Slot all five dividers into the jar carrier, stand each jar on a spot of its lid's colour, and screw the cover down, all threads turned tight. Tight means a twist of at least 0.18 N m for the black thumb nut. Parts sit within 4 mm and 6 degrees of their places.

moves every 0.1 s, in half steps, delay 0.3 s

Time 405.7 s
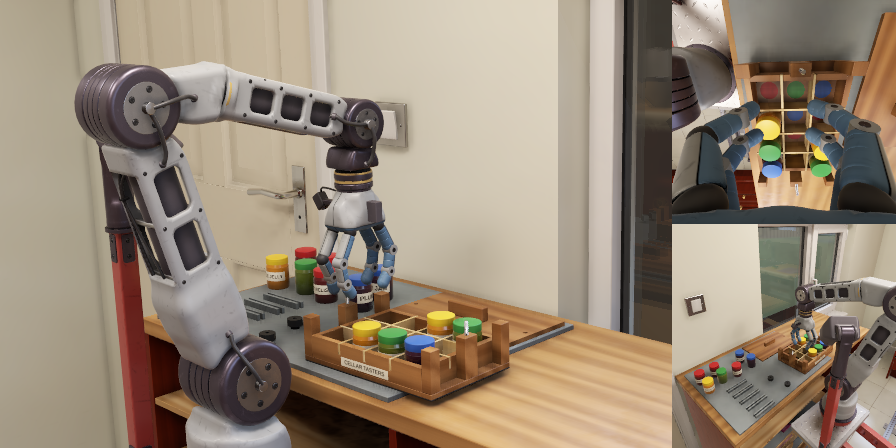C513 R502617666500600499573500569052t518466646i518534646m482534646r482466646e430538605

R481508611
R479508611
R481508610
R481508610
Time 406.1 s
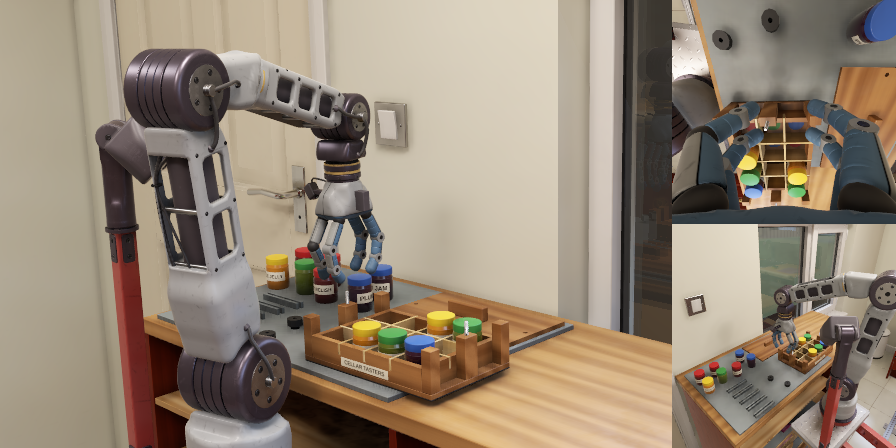C513 R499618687501600499573500569052t518466646i518534647m482534646r482466646e445534611

R481508611
R481508611
R482510608
R483516599
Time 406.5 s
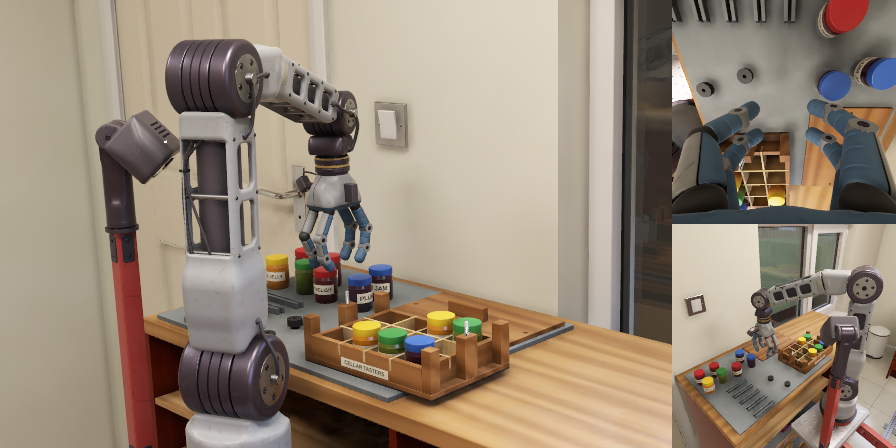C513 R494619713500600499573500569052t518466646i518534647m482534646r482466646e456532627

R484522589
R488528570
R491532548
R496528526
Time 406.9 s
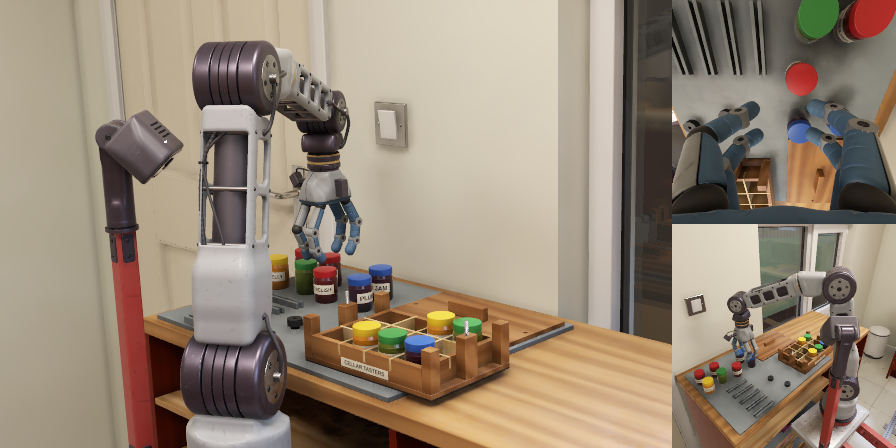C513 R490622735500600499573500569052t518466646i518534647m482534646r482466646e462534646

R499520510
R499510502
hold
hold
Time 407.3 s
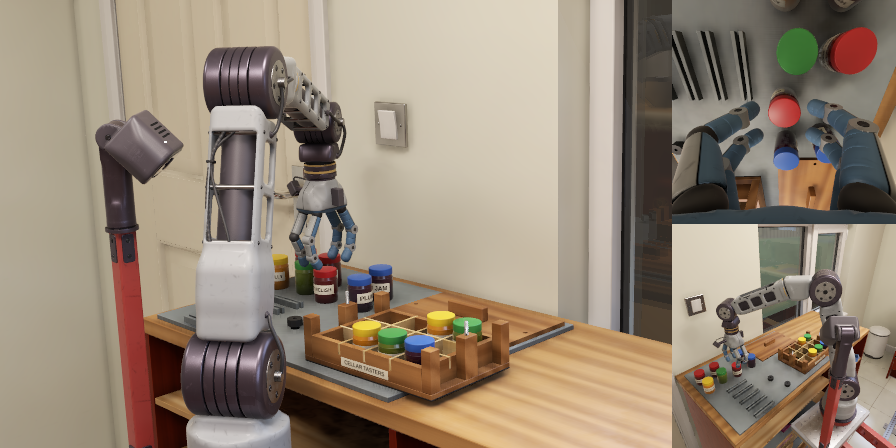C513 R488627744500600499573500569052t518466646i518534647m482534646r482466646e464537656

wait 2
R500510500t500503501i500496500m500497501r500503501
R499520502t500504501i500495500m500496501r500505501
R499524502t500505500i500495500m500495500r500505500
R499522502t500506500i500494500m500495500r500506500
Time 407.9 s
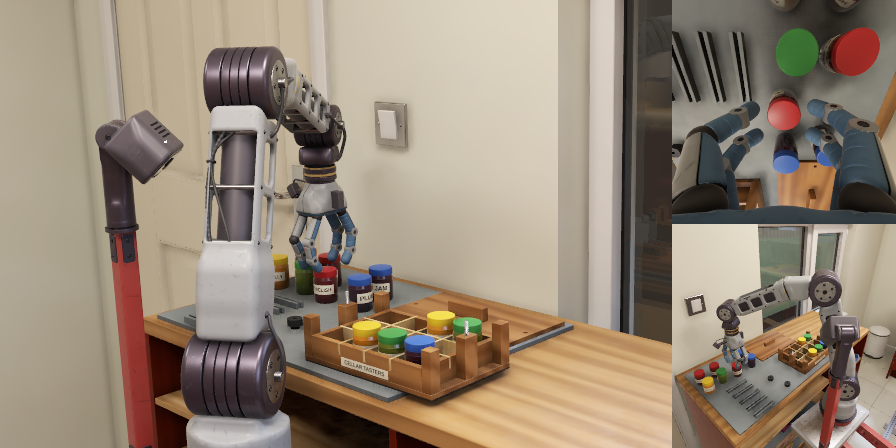C513 R488629744500600500573500569052t518466646i518534647m482534646r482466646e464537657

R500516500t500506500i500494500m500494500r500506500
R500508500t500505500i500494500m500495500r500505500
R500502500t500505500i500494500m500495500r500506500
Rt500505500i500494500m500495500r500506500
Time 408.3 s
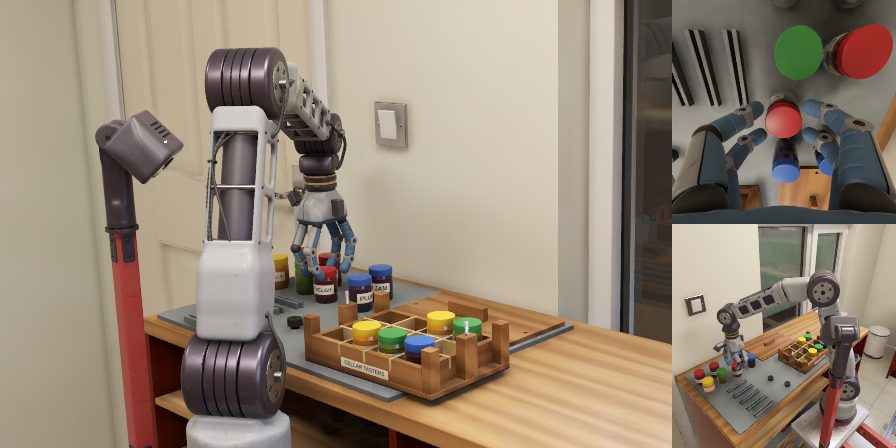C513 R488633744500600500573500569041t518471647i518529647m482529647r482471647e465538658

Rt500505500i500494500m500495500r500506500
Rt501500500i500499500m500495500r500501500
Rt500503499i500495498m500496499r500505498
Rt500509497i500487495m500489496r500513495
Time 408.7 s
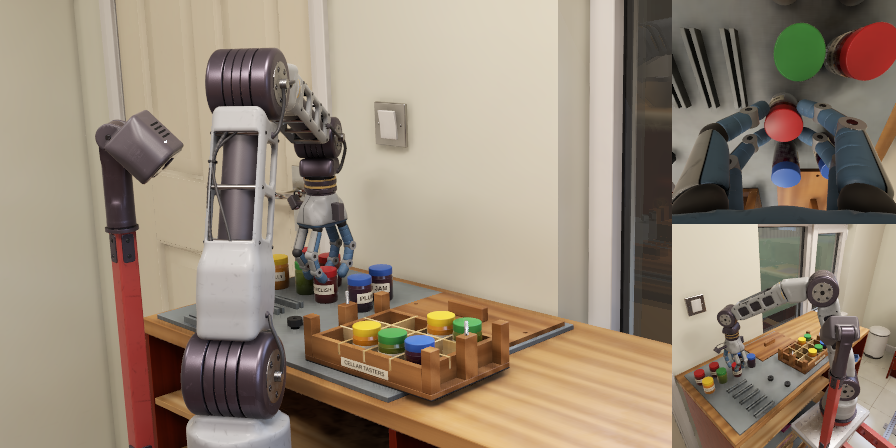C513 R488634744500600500573500569029t518477647i518522647m482524647r482477647e465538659

Rt500512496i500484494m500486495r500517494
hold
R500496500r500515495
R500482500
R501460498
R502434486
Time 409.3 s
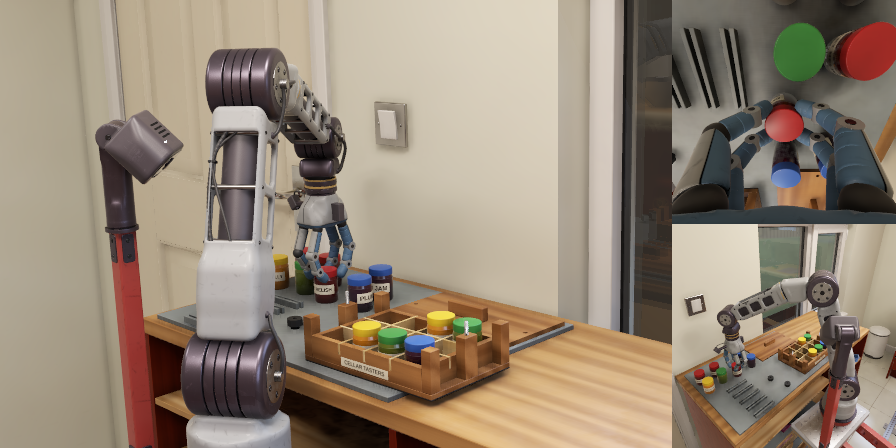C513 R488634744500600500573500569024t519480646i518520646m482521646r482480646e465538659

R504416470i500484495m500486495r500515495
R505424441t499511496i500482494m500483494r500517494
R508446416t499512496i500480493m500482493r500519493
R509466400t499513495i500479492m500481493r500520492
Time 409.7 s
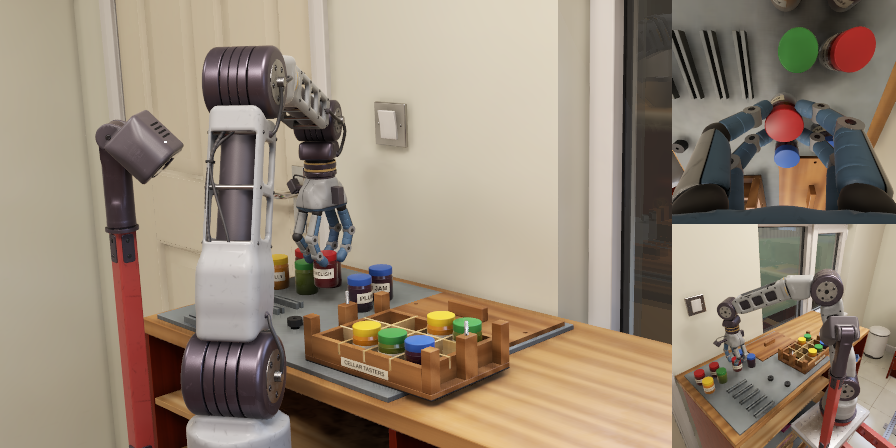C513 R488624743500600500573500569024t519480646i518520646m482521646r482480646e464537655

R510478396
R509482394t500513495
R509484394
R510484392
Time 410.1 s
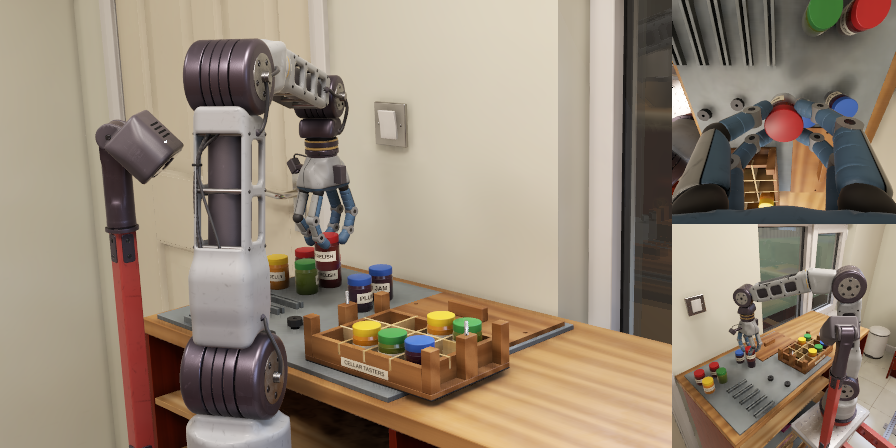C513 R490613724500600501573500569023t518480646i518519646m482520646r482480646e460533638

R512484392
R511484394
R509484394
R509486394
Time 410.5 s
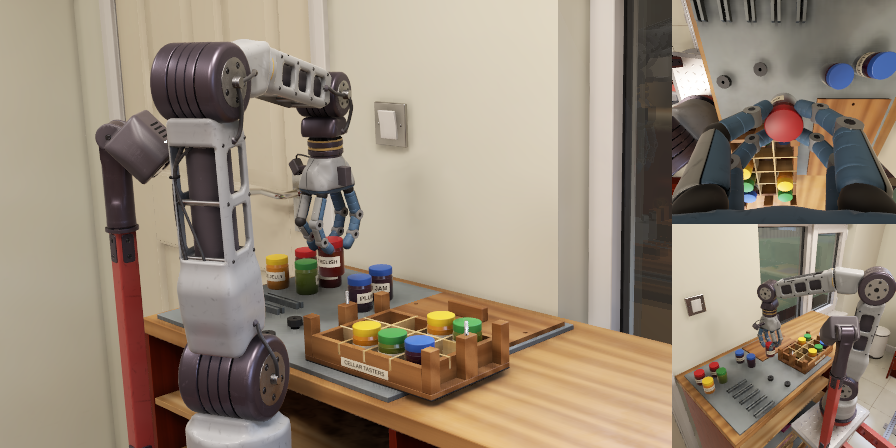C513 R492610704500600501573500569023t519481646i518519646m482520646r482480646e452533618

R511490394
R510500403
R509510413
R507522433
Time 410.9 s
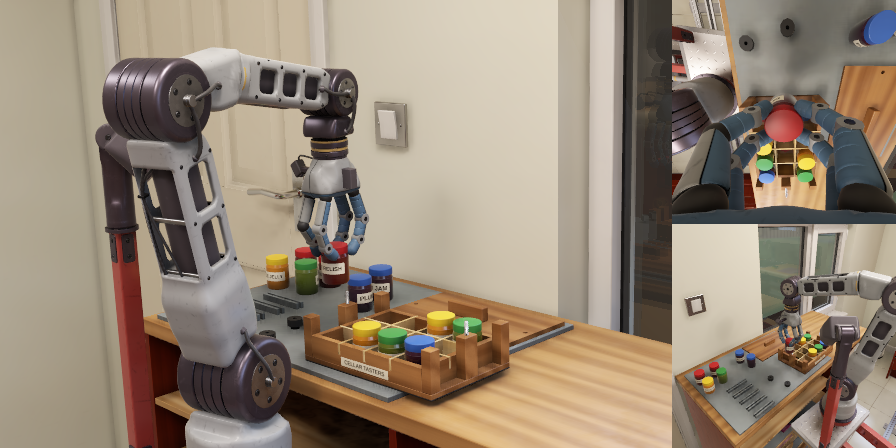C513 R494607681500600501573499569023t519481646i518519646m482520646r482480646e440536603

R506530456
R503526478
R501518490
R501510496
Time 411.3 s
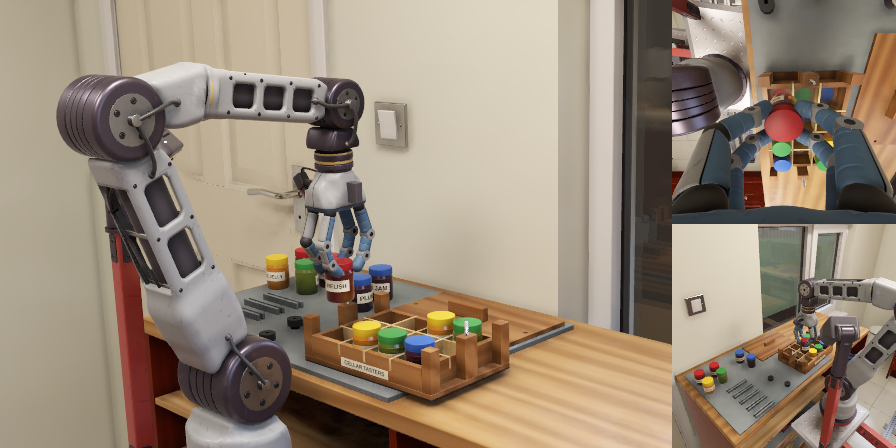C513 R495609663500600501573499569023t519481646i518519646m482520646r482480646e426541598

hold
hold
hold
hold
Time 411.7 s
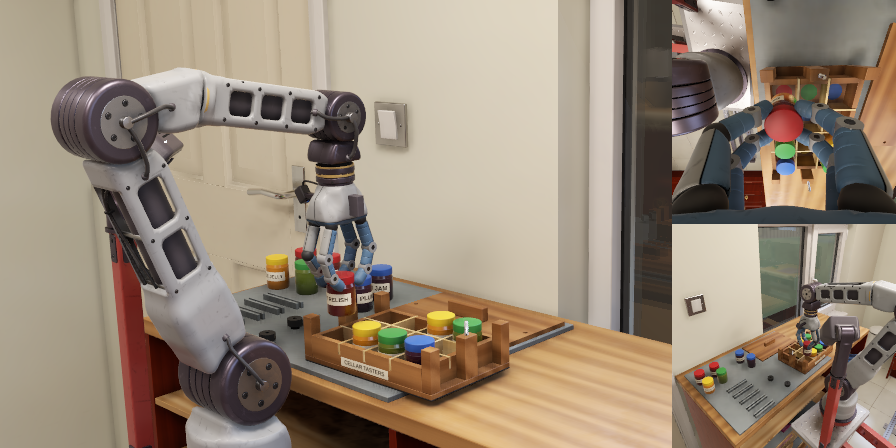C513 R496614660500600500573500569023t519481646i518519646m482520646r482480646e423541599

R499516502
R499536502
R499552502t499513495i501480492m501482493r501520492
R500556500i501480492m501482493r501520492
R500554500i501480492m501482493r501520492
R500548500i501480492m501482493r501520492
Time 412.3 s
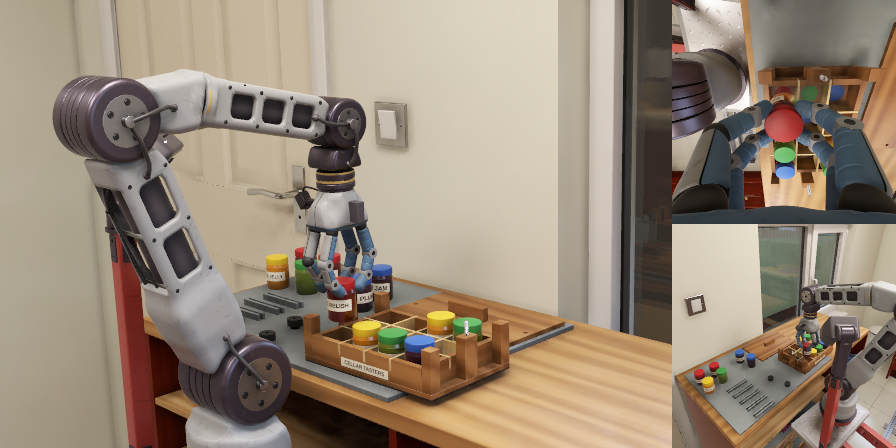C513 R496617660500600500573500569023t519481646i518519646m482520646r482480646e424541599

R498536499i501480492m501482493r501520493
R498522499i501480492m501482493r501520493
R500510500i501480492m501482493r501520492
Ri502480492m502482493r502520492
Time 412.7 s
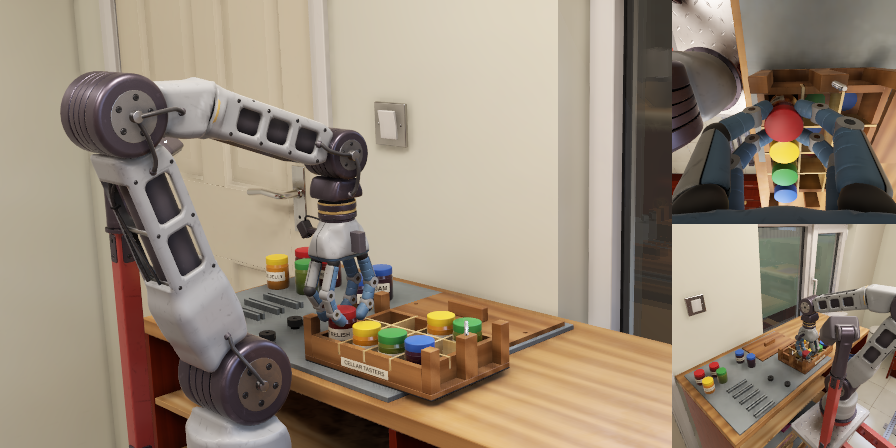C513 R496629660500600500573500569023t519481646i518519646m482520646r482480646e426540601

Ri502480492m502482493r502520492
Ri502480493m502482493r502520493
Rt499510497i501485495m501486495r501515495
R500502500t500503499i500495499m500495499r500505499
Rt500499500i500501500m500501500r500499500
R500500500
hold
Rt500499500i500501500m500501500r500499500
R500500500t500497500i500503500m500503500r500498500
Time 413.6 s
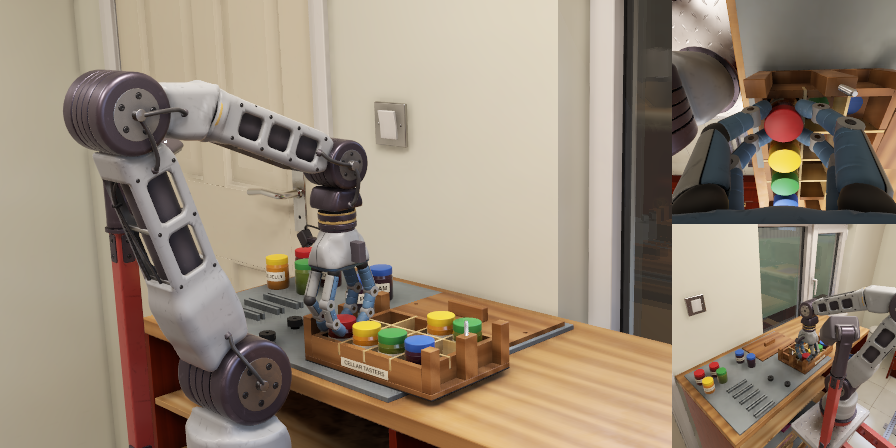C513 R496632660500600500573500569026t519479646i518521647m482521646r482478647e427540601

R500498500t500493500i500508500m500507500r500493500
R500494500t500488500i500512500m500512500r500488500
R499472504r500489500
R499448510m500506500r500494500
R496430530
R493426554
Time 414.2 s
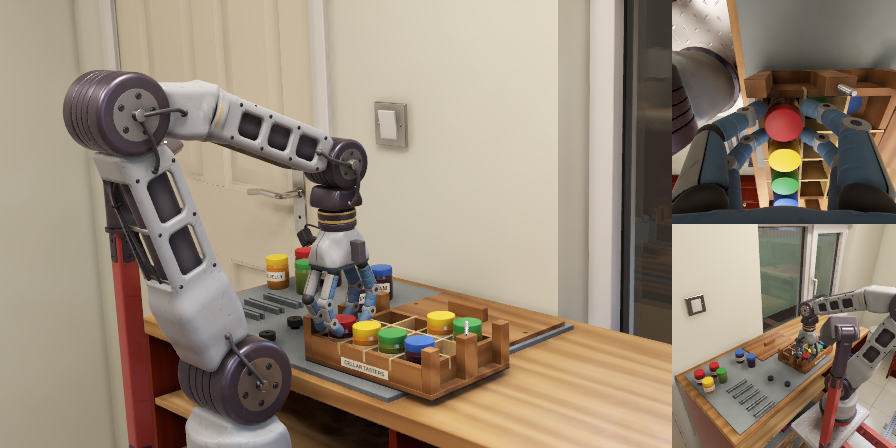C513 R496631660500600500573500569041t519471647i518528647m482528647r482472647e427540601

R487442578
R486464594
R485486604
R485500606
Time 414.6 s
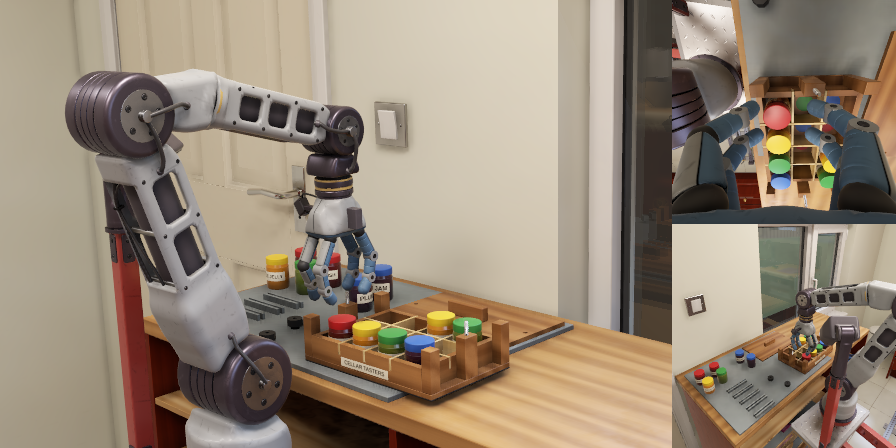C513 R495618666500600500573500569052t519466647i518534647m482534646r482466647e430539599

R484508608
R486510609
R486510609
R485510606
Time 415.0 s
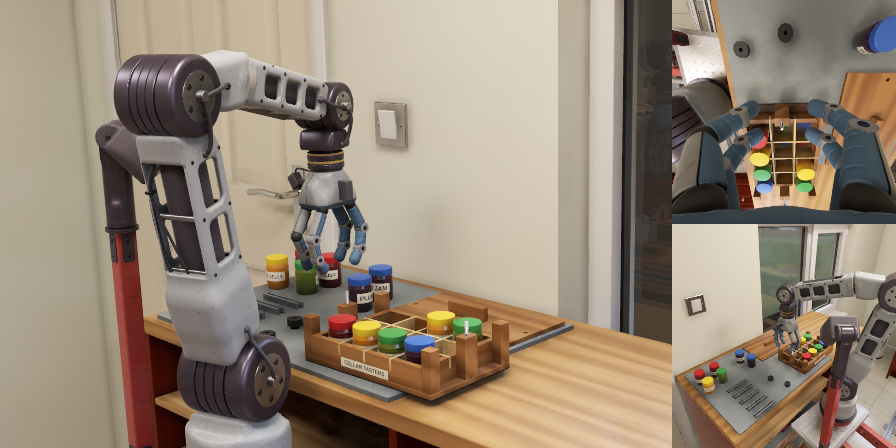C513 R492613688500600499573500569052t519466647i518534647m482534646r482466647e445535607

R485512606
R486510607
R486510607
R485510606
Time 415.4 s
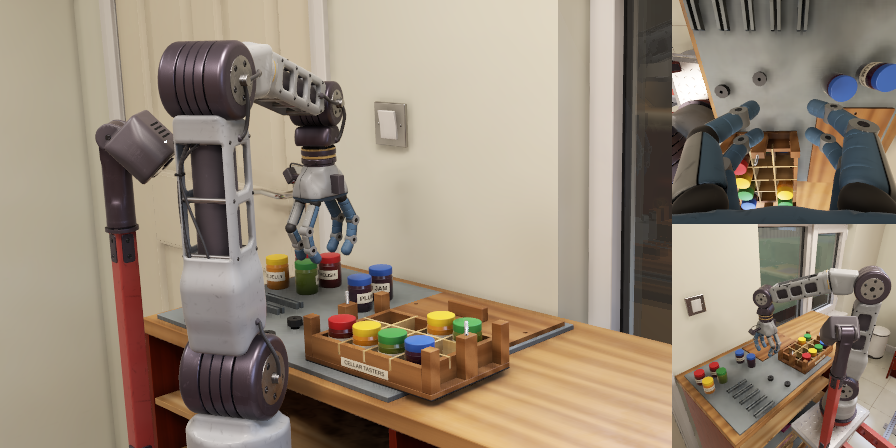C513 R488615711500600499573500569052t519466647i518534647m482534646r482466647e455532624

R484510608
R485508606
R485510606
R485510606
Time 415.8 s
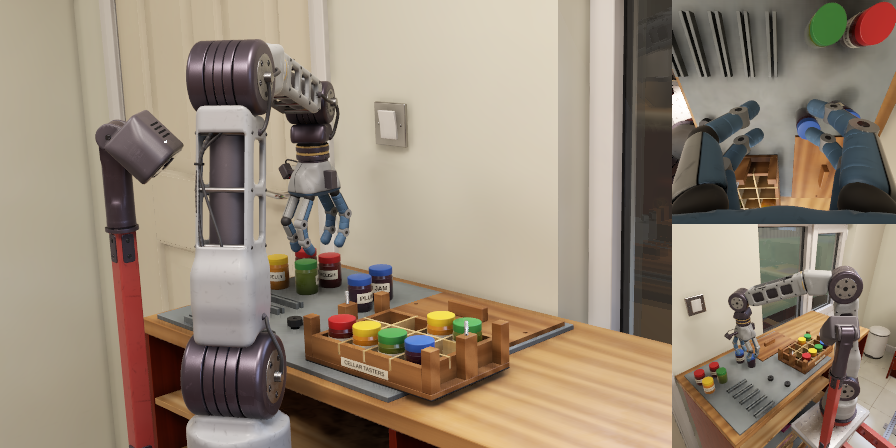C513 R485617734500600499573500569052t519466647i518534647m482534646r482466647e461534644

R485510606
R485512604
R486518596
R487524584
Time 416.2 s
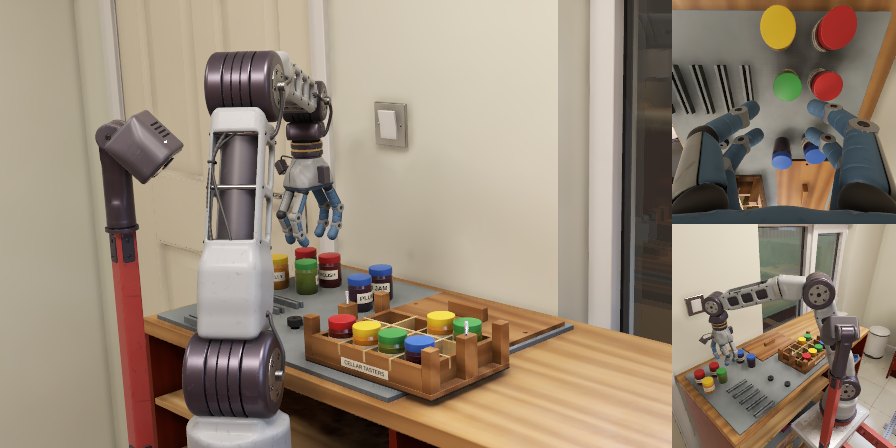C513 R482619754500600499573500569052t519466647i518534647m482534646r482466647e464540665

R490528564
R494532544
R496526524
R499520510
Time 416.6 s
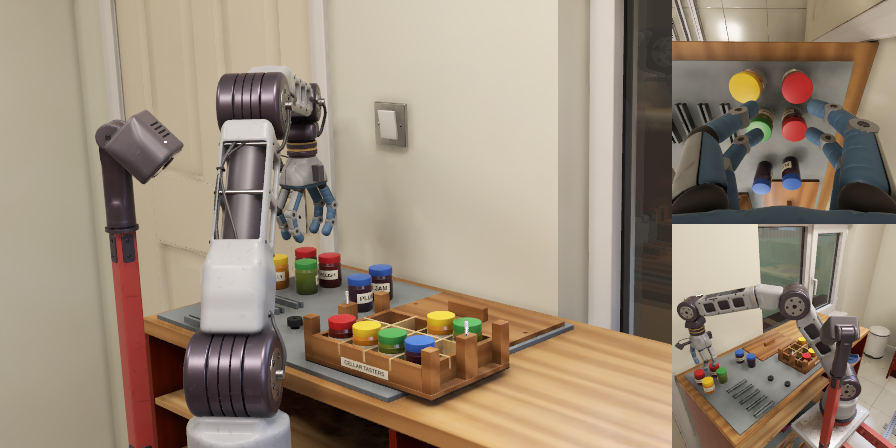C513 R479623777500600499573500569052t519466647i518534647m482534646r482466647e465550684

R499510502
R500504500
hold
hold
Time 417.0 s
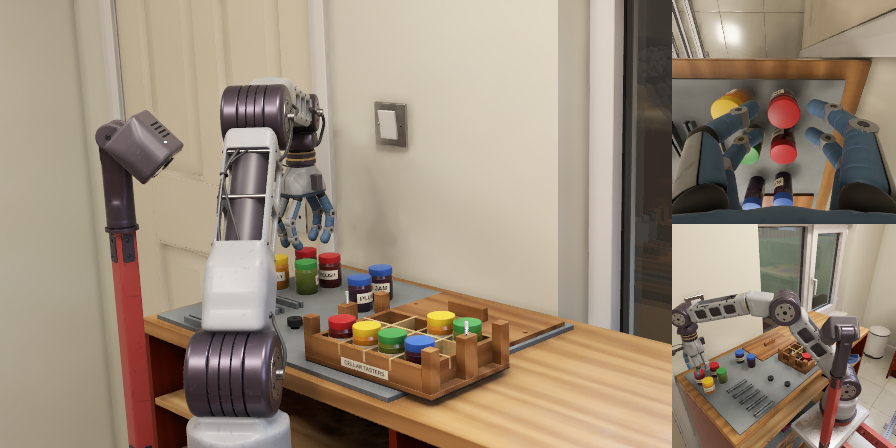C513 R478628784500600500573500569052t519466647i518534647m482534646r482466647e465554690

hold
R500510500t500503500i500496500m500497500r500504500
R500520500t500505500i500495500m500495500r500505500
R502526501i500495500r500505500
R502522501t500505500i500495500m500495500r500505500
R500516500t500505500i500495500m500495500r500505500
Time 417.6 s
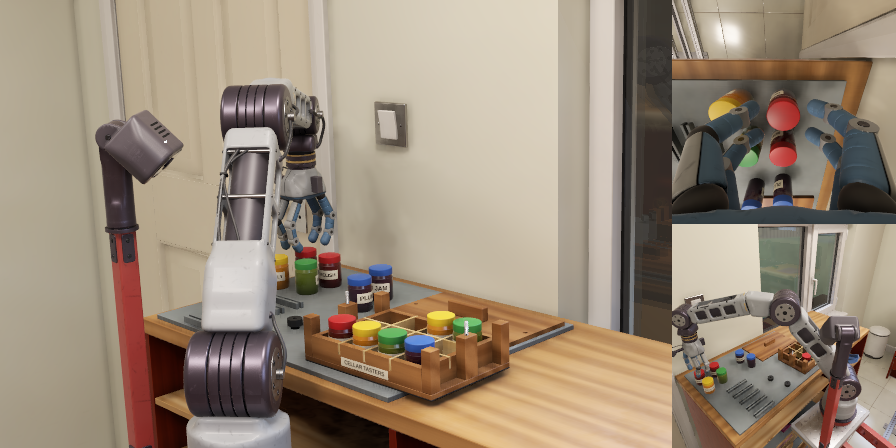C513 R478629784500600500573500569051t519466647i518534647m482533646r482467647e465554690

R500508500t500505500i500495500m500495500r500505500
R500504500t500505500i500495500m500495500r500505500
Rt500505500i500495500m500495500r500505500
Rt500502500i500495500m500495500r500505500
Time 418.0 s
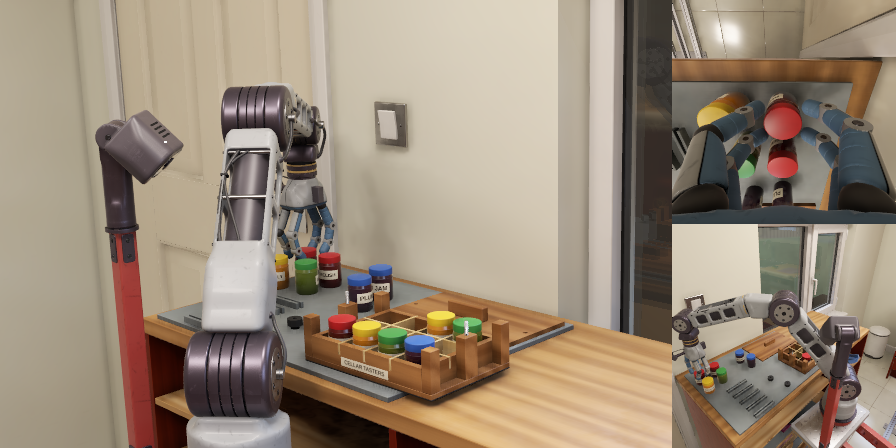C513 R478634784500600500573500569039t519473647i518527647m482527647r482473647e465555691

Rt500499500i500495500m500495500r500505500
Ri500500499m500498500r500501500
Rt500507498i500492497m500493498r500508497
Rt500511497i500486495m500487495r500514495
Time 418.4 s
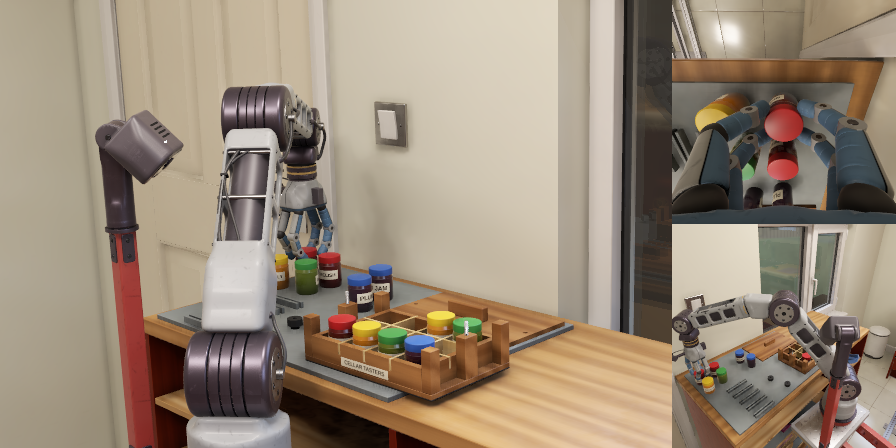C513 R478635784500600500573500569029t519477647i518523647m482522647r482478647e465555691

Rt500511497i500485495m500486495r500515494
R500496500i500485495r500514495
R500480500
R501456498
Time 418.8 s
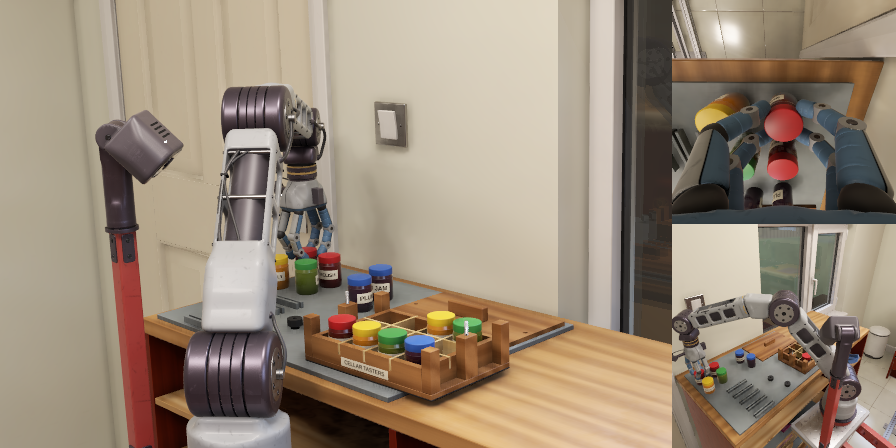C513 R478635784500600500573500569027t519478646i518521646m482520647r482479647e465555691

R502426494
R506406483t499509497i500485495m500486495r500515495
R518412457t499511496i500483494m500484494r500517494
R529430430t499512496i500481493m500483493r500518493
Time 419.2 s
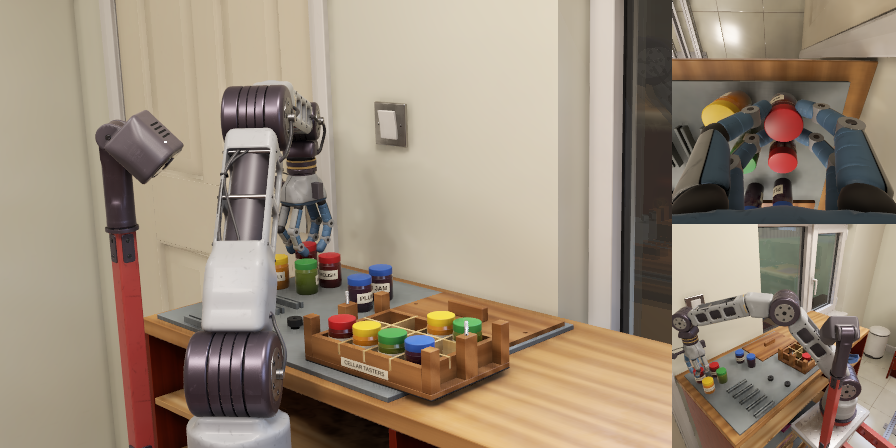C513 R478630784500600500573500569025t519479646i518521646m482519646r482480646e465554690

R538456409t500513495i500480492m500482493r500519493
R541476400
R542490396i500481493
R542494396
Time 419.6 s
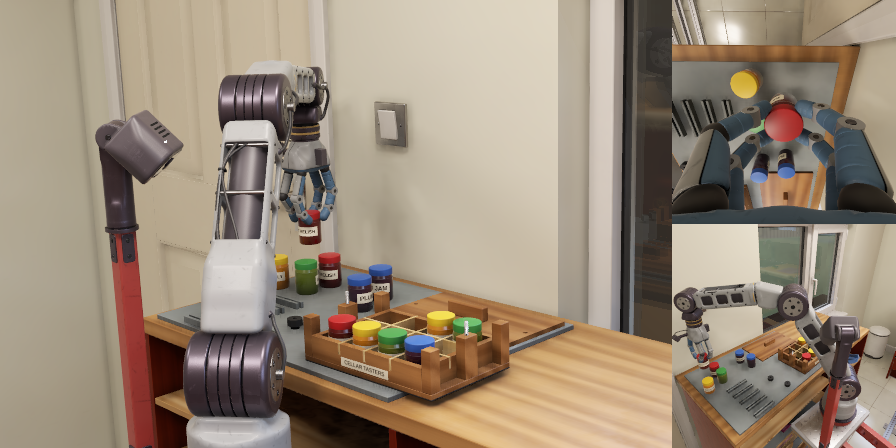C513 R482613775500600500573500569024t519480646i518520646m482518646r482481646e465548681

R542496396
R542498396
R542498396
R542498396
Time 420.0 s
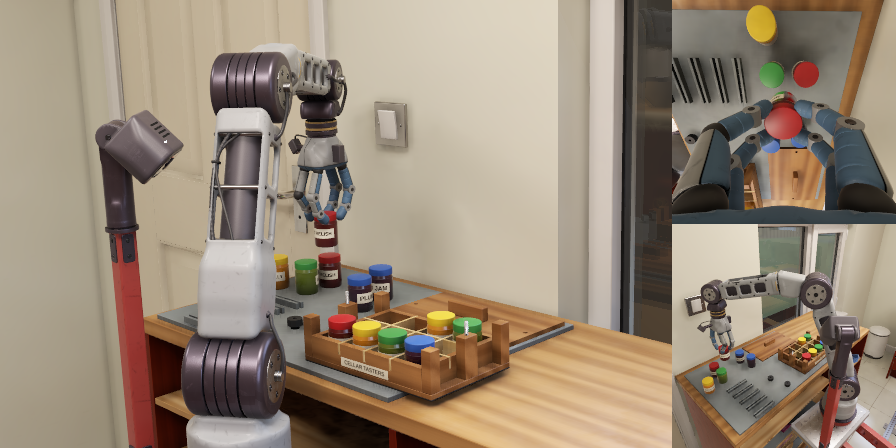C513 R491609753500600501573500569023t520481646i518519646m482518645r482481646e465539661

R542496396
R542498396
R542498396
R542498396
